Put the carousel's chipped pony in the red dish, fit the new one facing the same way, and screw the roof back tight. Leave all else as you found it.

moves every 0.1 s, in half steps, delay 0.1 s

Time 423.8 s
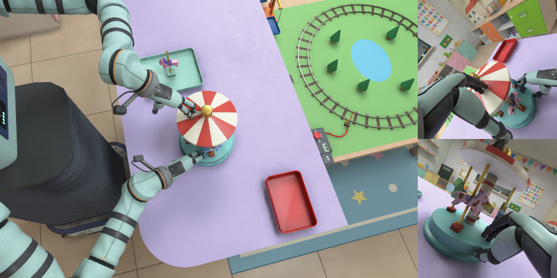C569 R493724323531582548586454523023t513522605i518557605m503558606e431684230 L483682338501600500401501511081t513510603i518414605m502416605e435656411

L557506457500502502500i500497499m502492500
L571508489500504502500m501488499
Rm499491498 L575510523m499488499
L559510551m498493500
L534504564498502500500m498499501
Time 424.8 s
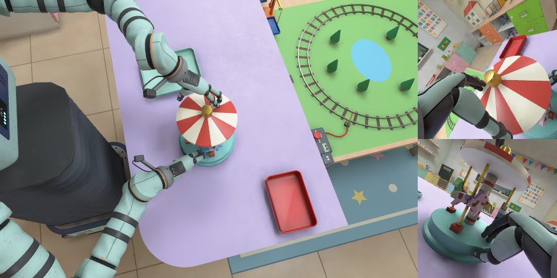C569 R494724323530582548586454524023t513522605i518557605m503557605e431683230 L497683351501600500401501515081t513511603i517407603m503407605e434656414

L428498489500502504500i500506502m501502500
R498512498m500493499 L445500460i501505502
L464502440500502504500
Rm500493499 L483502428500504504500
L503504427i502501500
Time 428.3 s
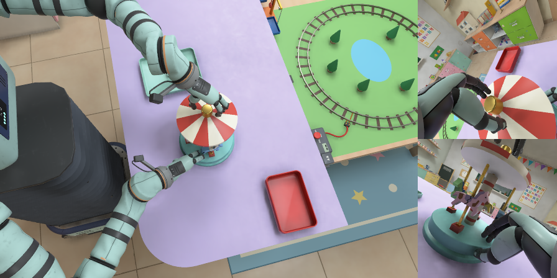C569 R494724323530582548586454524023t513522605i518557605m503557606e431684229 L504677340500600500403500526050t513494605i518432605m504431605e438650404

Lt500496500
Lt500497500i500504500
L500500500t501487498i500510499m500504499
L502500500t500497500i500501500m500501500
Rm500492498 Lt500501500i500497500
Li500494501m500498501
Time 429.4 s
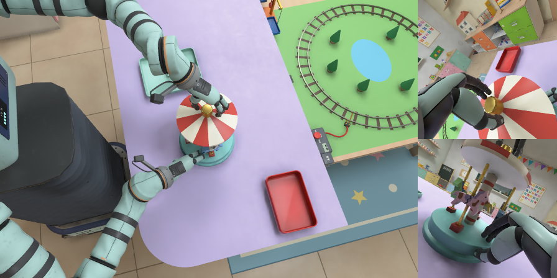C569 R494724323530582548586454524023t513522605i518557605m504557605e431684229 L505677340500600500403500526046t513490604i518431605m504431605e438650404

hold
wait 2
Rm499493499 L498502502t500505500i500495500m500495500
L498508502t500510500i500490500m500489500
L499512510t500515500i500485500m500485500
L499514522t500514499i500487499m500486500
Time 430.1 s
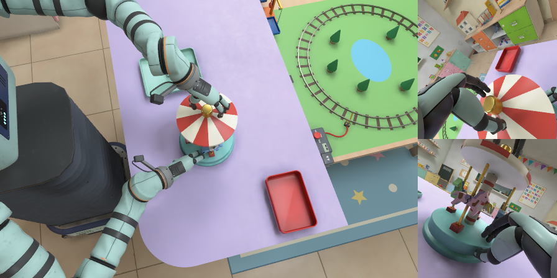C569 R494724323530582548586454524023t513522605i518557605m503557605e431684229 L504678340500600500403500526060t512497604i518424606m504424606e438651404

L498516532
L498520534
L483514540
L457506548
L436500538
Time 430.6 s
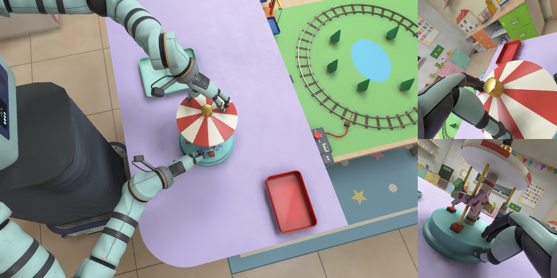C569 R494724323530582548586454524023t513522605i518557605m503557605e431684229 L503683348500600500403500526081t512510603i518410604m504411606e435655412

L421498512
L425500479i500504502m500501500
L442502453i501505502
L464504434
L483506424i503505502
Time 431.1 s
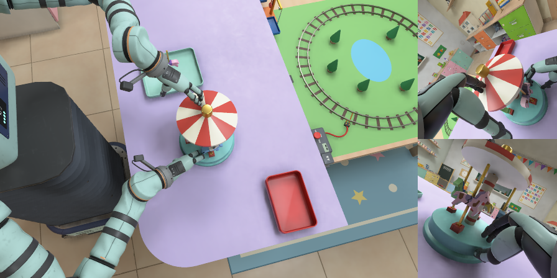C569 R494724323531582548586454524023t513522605i518557605m503557605e431684229 L485682349502600500403502525081t512511603i515409603m502413605e432657420

R500514500 L509506426i502501501m502494500
Rm501492499 L539508437i500499500m502492500
R500514500 L562510462i500498499m502488499
L576510495m500485499
R500514502 L572512527m497488499
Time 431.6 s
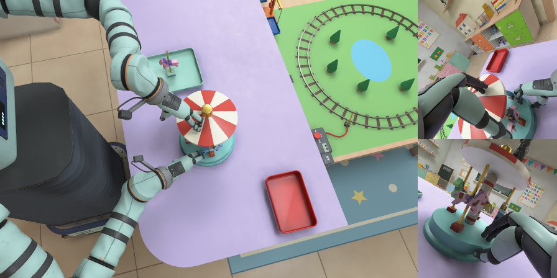C569 R493724322531582548586454524024t513522605i518557605m504559606e431684230 L489682332501600500404501526081t512511603i518413605m507416605e437654405

Rm499491498 L552508550m498496500
L532504565m497501501
L513502573m497504502
L506494552t500495502i498512503m498512502
L509480507t500489501i498513503m500518501
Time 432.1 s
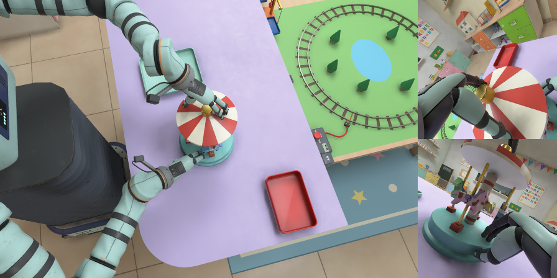C569 R494724323531582548586454524023t513522605i518557605m504557605e431684230 L502683345501600500404501526081t512511603i519407602m504404604e436655410

L511472472t500488501i499517502m500515500
Rm499492500 L511474460t500487500i500513500m500511500
L508482469t500489500i500511500m500511500
R498512500 Lt500490500i500505500m500512500
Rm499491499 Lt500497500i500505500m500505500
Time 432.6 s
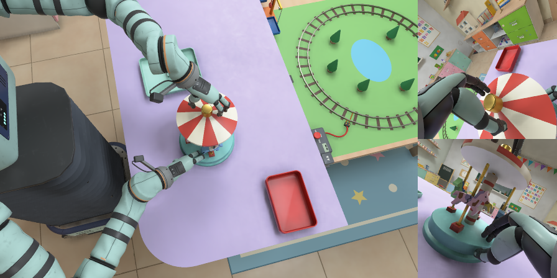C569 R494724323531582549586454524023t513522605i518557605m504558605e431684230 L504678340500600500403500526056t513495605i518428605m503424605e438650404

Lt500498500i500504500m500505500
Lt500502500i500501500m500501500
L500498500t501491499i500505499m500504499
Lt500497500i500504500m500504500
Lt500492500i500509500m500509500
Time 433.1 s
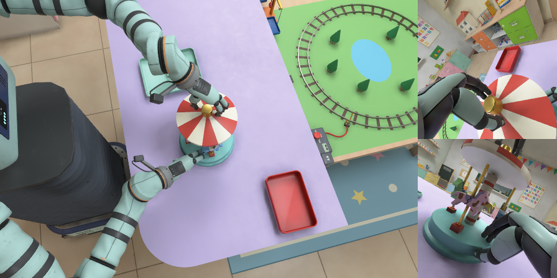C569 R494724323530582548586454524023t513522605i518557605m503557605e431684229 L504677340500600500403500526041t513488604i518434605m503433605e438650404

Rm500492499 Lt500490500i500510500m500511500
Lt500495500i500502500m500501500
Lt499500500i500501500m500501500
Lt500501500m500501500
Lt500494498i500505499m500504499
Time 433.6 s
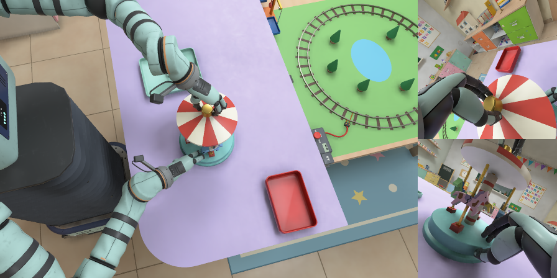C569 R494724323530582548586454524023t513522605i518557605m503557605e431684229 L504677340500600500403500526029t513482605i518441605m503440605e438650404

Lt501487497i500509498m500505499
Lt501483496i500511498m500505499
Lt501485497
L500498502500488500500t501485496i499511497m500505498
L500498502500468500500t501490498i499508498m500503499
L500498500500454500500
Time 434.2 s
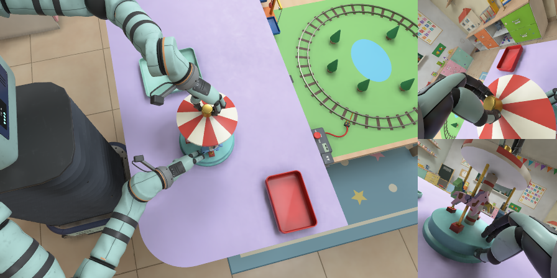C569 R494724323530582548586454524023t513522605i518557605m503557605e431684229 L504677340500600500402500519023t512479604i518443605m503444605e438650404

Rm500492498 L500496500500454500500
L500492500500464500500
L500484502500478500500t501489497
L498478500500490500500t502487497i500509498m501504499
Rm499493499 L498478500502494500500
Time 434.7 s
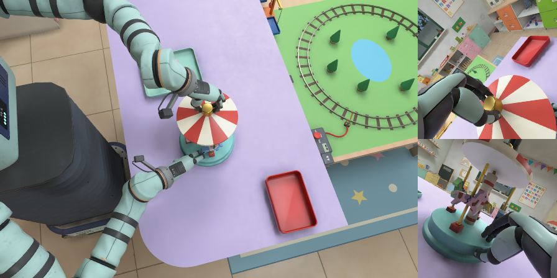C569 R494724323530582548586454524023t513522605i518557605m504557605e431684229 L505675340500600499401500487023t512479604i518443605m503444605e439647398

L498482502502494500500t502486496i499510497
Lt502485496i499511497m500505498
hold
L500498500
hold
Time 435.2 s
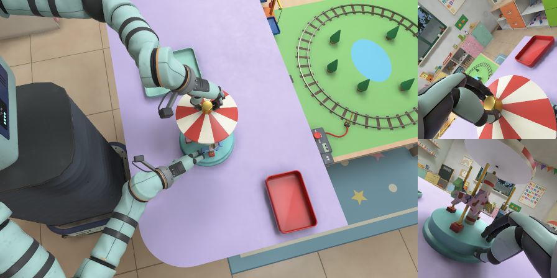C569 R494724323530582548586454524023t513522605i518557605m504557605e431684229 L504673340500600500401500484023t513479604i518443605m503444605e440645397

R498506500 L503492506
R500492500 L512480517
R498476496500500504500 L526470533
R488462487503500506500 L541466551
R484452484506498513500m500504501e513448472 L548466565
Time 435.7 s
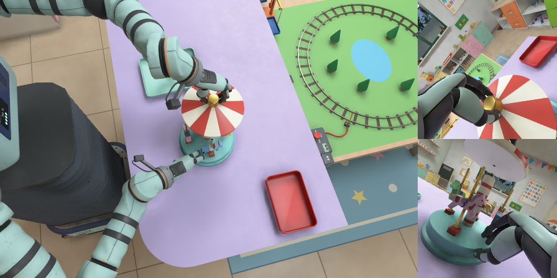C569 R494721322529583549587456523020t513522605i518557605m503551604e432682228 L510669345499600501401499484023t513479604i518443605m503444605e440643398

R484446488509496523500m500506501e525432473 L551470568498500498500
R489442495512496529500e530428480 L553472570
R498442502514498531500m500503501e533430488 L553474570
R505444507514498531500e536428498 L548478563
R507446511514496531500 L536484548
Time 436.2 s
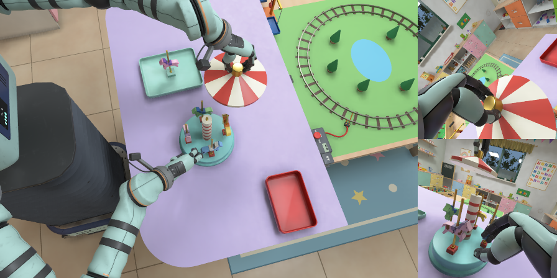C569 R491707320508581558594475522022t513522605i518557605m503556605e437665222 L525662363499600499401499484023t513479604i518443605m503444605e440636399

R510452513514496531500 L520488530
R510464515514496531500 L506492513
R506476515511496527500
R501490512508498519500
R501498508506500513500
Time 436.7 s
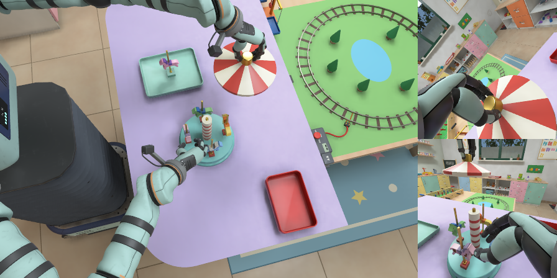C569 R493697324485573567597498523023t513522605i518557605m503557606e445649224 L529660368500600500401500484023t513479604i518443605m503444605e440633397

hold
hold
hold
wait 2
R494498503 L492496503
hold
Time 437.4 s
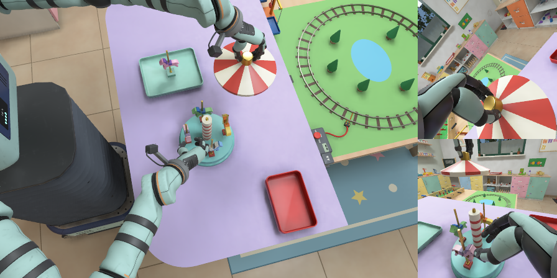C569 R493698325482571568597502523023t513522605i518557605m503557606e447648225 L529661369500600500401500484023t513479604i518443605m503444605e440633397

L492496501
hold
hold
R492510513502500498500
R487522528501502496500
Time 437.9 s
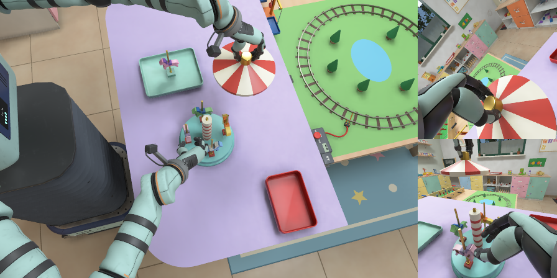C569 R493698325482571568597502523023t513522605i518557605m503557606e446648225 L529660368500600500401500484023t513479604i518443605m503444605e440633398

R486530534 L496496502
R488530534
R489526528
R491518523
R492516519
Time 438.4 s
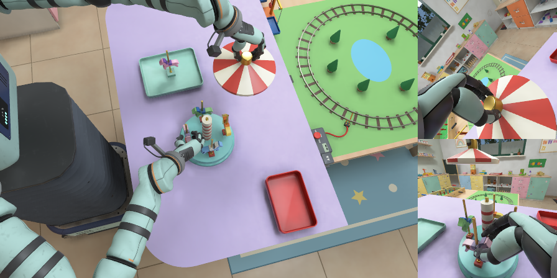C569 R490706333484571569597500523023t513522605i518557605m503557606e447660230 L529660369500600500401500484023t513479604i518443605m503444605e440633398

R492514517
R495508511
R497500504
hold
Rt500503500i500497500m501496500
Rt500506500i500495500m501494500
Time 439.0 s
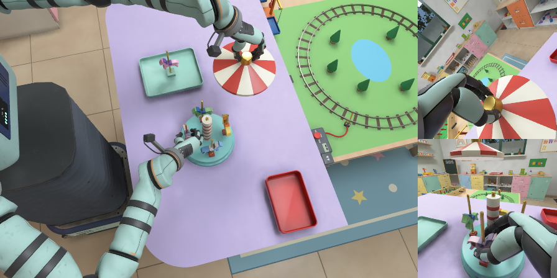C569 R490709336484571569597500523023t513522605i518557605m503557606e448665232 L529660369500600500401500484023t513479604i518443605m503444605e440633398

Ri500495500m500494500
Rt500505500i500495500m500494500
Rt500501500i500498500m500499499
Rt500504498i500498499m500498498
Rt500509497i500496498m500497498
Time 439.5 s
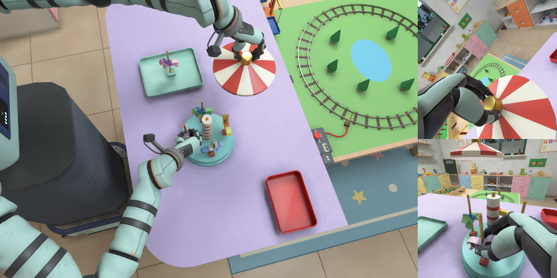C569 R490709336484571569597500523012t513526605i518551606m504551606e448665232 L529660369500600500401500484023t513479604i518443605m503444605e440633398

Rt501511497i500495498
Rm500496499
R496486502i499495498
R496476502t501509497m500495498
R498470500
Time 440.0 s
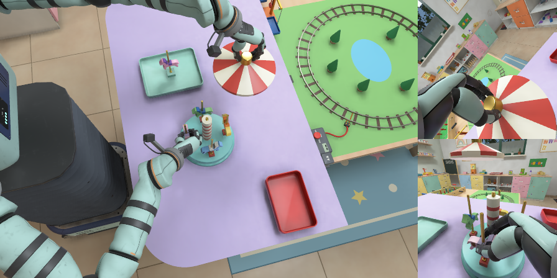C569 R490708336484571569597500523010t513528604i518551605m503551605e448665232 L529660369500600500401500484023t513479604i518443605m503444605e440633398

R498468500
R496476502
hold
hold
hold
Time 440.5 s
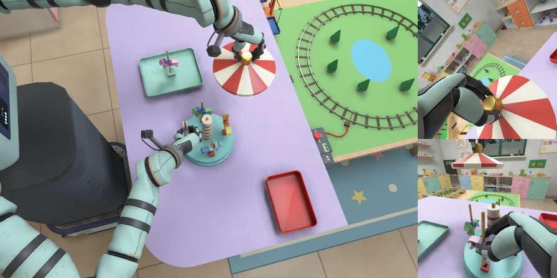C569 R490703336484571569597500523010t513528604i517551605m503550605e449661232 L529660369500600500401500484023t513479604i518443605m503444605e440633398

R492484485498500496500
R488470467493500493500
R496466454484502486500
R513468444475502479500
R532472436471502475500e493444477
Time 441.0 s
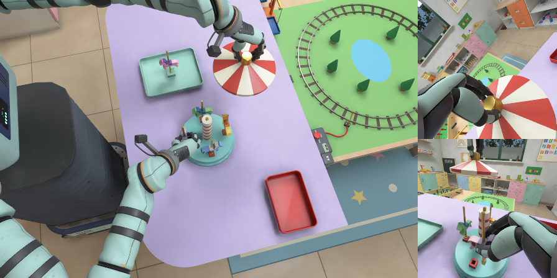C569 R490698328491577563597494522010t513528604i517551605m503550605e446656227 L529660368500600500401500484023t513479604i518443605m503444605e440633398

R550476429471504475500e491446479
R564480430473504475500e492458487
R572486433473502475500t499509497
R579492438473502477500
R584496447475504477500
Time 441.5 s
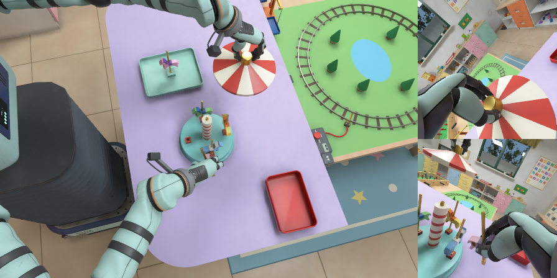C569 R507694308512591540595477523010t513528604i517551604m503550605e444643222 L529660369500600500401500484023t513479604i518443605m503444605e440633398

R589502455475504477500
R592506463475504477500 Lt500485496i499511496m501504499
R595512470475504477500
R596516478475504477500
R597520486475504475500e541536557
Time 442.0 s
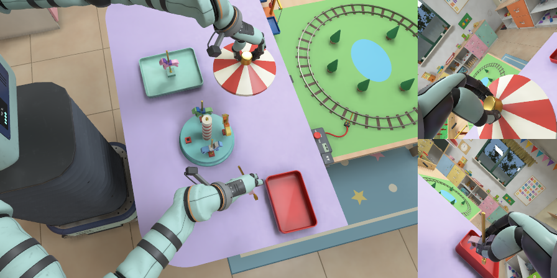C569 R534696296532593518589464527010t512528604i517551604m503550605e449645227 L529660369500600500401500484023t512479604i518443605m504444605e440633398

R596524492473504473500e543540567
R593530501471504473500
R586532508473504473500 Lt503485496i499511497
R568532512472504471500
R550532514473504473500
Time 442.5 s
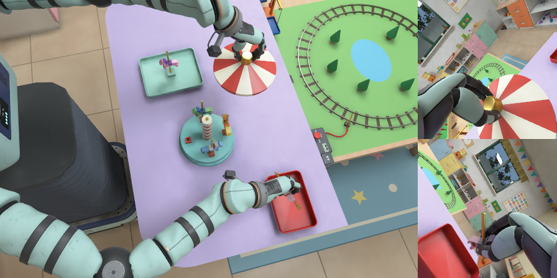C569 R561705293553585494581453535010t512528604i517551604m503550605e459656245 L529660369500600500401500484023t512479604i518443605m504444605e440633398

R528528511477504479500
R509520509482504482500
R499508506
R495500505498500496500
hold
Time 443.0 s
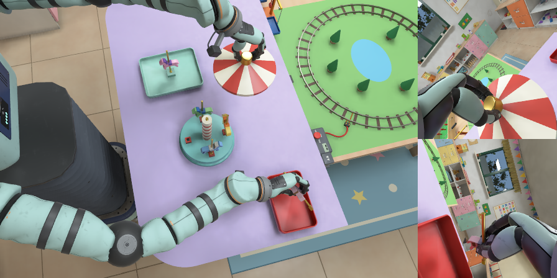C569 R568710294564574479574447542010t512528604i517551604m503550605e460667258 L529660369500600500401500484023t513479604i517443605m504444605e440633398

hold
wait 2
R496494500
R496492500
hold
hold
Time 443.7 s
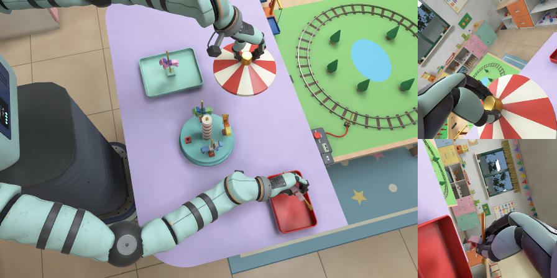C569 R567710295564574480574447542010t512528604i517551604m503550605e460667258 L529660369500600500401500484023t513479604i517443605m504444605e440633398

hold
R494510501500502498500
R494526501
R494534501502502498500
R494536499502504498500
R494532499
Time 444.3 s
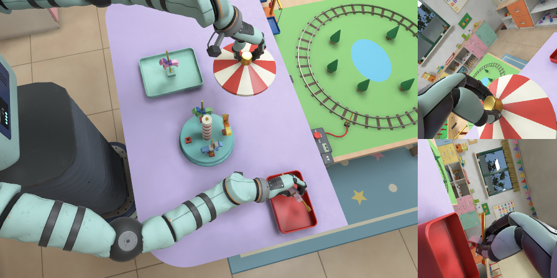C569 R567716295565573479574446541010t512528604i517551604m503550605e459671261 L529660369500600500401500484023t513479604i517443605m504444605e440633398

R494524501
R496516502
R496512502t500507498i500496499m500497499
R494504501t500502500i500499500m500499500
Rt500499500i500501500m500501500
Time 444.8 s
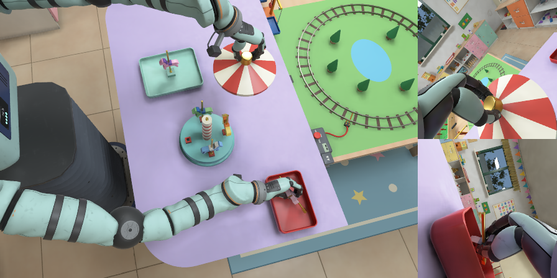C569 R567723294565573479574446539010t512528604i517551604m503550605e458675267 L529660369500600500401500484023t513479604i517443605m504444605e440633398

Rt500499500i500501500m500501500
R496496500t500498500i500502500m500502500
Rt500498500i500503500m500503500
Rt500494500i500506500m500507500
Rt500488500i500512501m500512500
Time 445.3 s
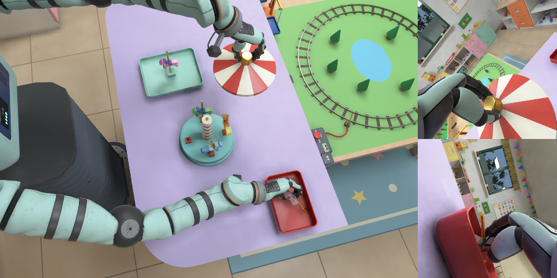C569 R567724294565573478574446539015t512525604i517553605m503553605e458675268 L529660369500600500401500484023t513479604i517443605m504444605e440633398

Rt500486500i500514501m500514500
Ri501509500
Ri501504500
hold
Ri500501500
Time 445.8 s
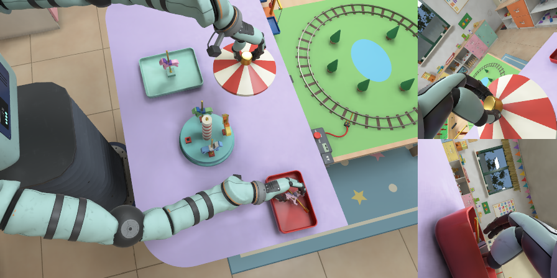C569 R567724294565573478574446539044t512511605i518567605m503568605e458675268 L529660369500600500401500484023t513479604i517443605m504444605e440633398

hold
hold
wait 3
R494492501
hold
hold
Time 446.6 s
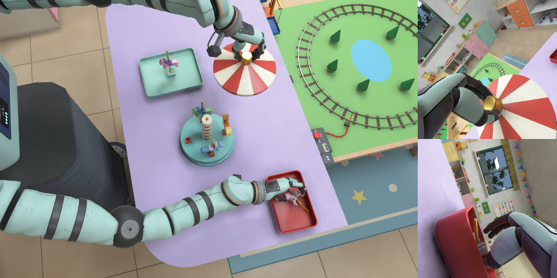C569 R567724294565573478574446539046t512510604i518568605m503568605e458675267 L529660369500600500401500484023t513479604i517443605m504444605e440633398

R494494501 Li500511497m500505498
hold
R494492501
R486484504e503492488
R479474507
R475462507
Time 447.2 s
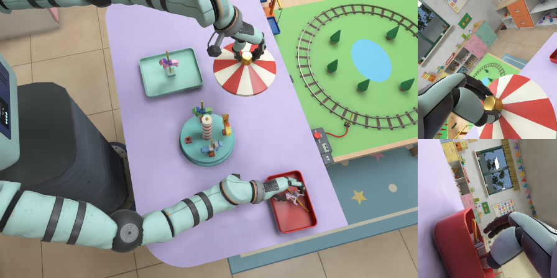C569 R566722295565573478574446539046t512510604i518568605m503568605e458675265 L529660369500600500401500484023t513479604i518443605m504444605e440633398

R473450509
R469442510
R467438512498496500500t500503500i500497500m501497500
R464436517492486499500t500505500i500495500m501495500
R459438523485476496500t500505500i500495500m500495500e501458456
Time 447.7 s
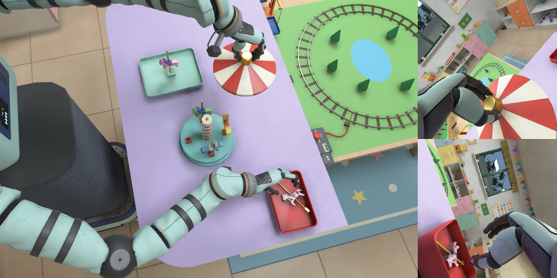C569 R558709297565573479573446542043t512511604i518567605m503567605e456670252 L529660369500600500401500484023t513479604i518443605m504444605e440633398

R446436535483474496500t500502500i500499500m500499500
R435436546484474498500t501506499i500496499m500498499
R428438553486476498500t500501500i500499500m500499500
R426444557488478497500t500504500i500496500m500497500
R425450560488480497500t500499500i500501500m500501500
